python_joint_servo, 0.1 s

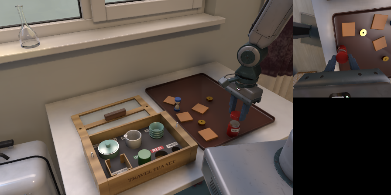R joints 18 26 25 143 -39 17 -67, 365 26 101, 0 0 -100, 94 33 0, 39. Torso joints 532. Base. Camera -236 413 594, 83 -10 -55, -12 -99 -1
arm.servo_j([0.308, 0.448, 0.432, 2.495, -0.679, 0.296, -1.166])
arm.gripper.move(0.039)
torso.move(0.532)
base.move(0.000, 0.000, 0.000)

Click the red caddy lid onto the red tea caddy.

arm.servo_j([0.269, 0.473, 0.385, 2.491, -0.713, 0.268, -1.136])
arm.gripper.move(0.031)
